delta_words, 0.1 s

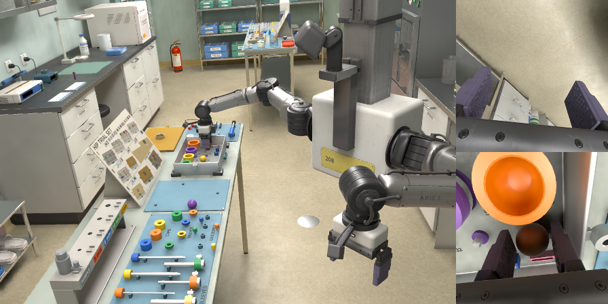R -168 830 1932, 0 100 0, 10 0 100, 46. L 218 600 718, 0 100 0, -63 0 78, 94. Base. Camera 864, -3 42 91, 100 8 0

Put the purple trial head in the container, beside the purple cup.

R left 1 up 31 near 7 ccw 1 open 4 L right 0 B500500500
